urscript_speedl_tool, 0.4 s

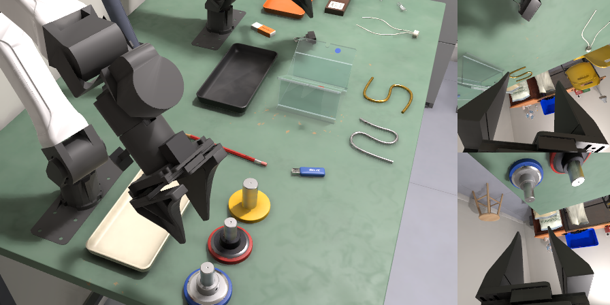R -44 525 413, 57 70 -43, 61 0 80, 44. L 212 537 1036, 55 79 -27, 78 -37 50, 75. Camera 657, 1 69 72, 100 -1 0

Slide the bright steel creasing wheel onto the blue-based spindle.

halt
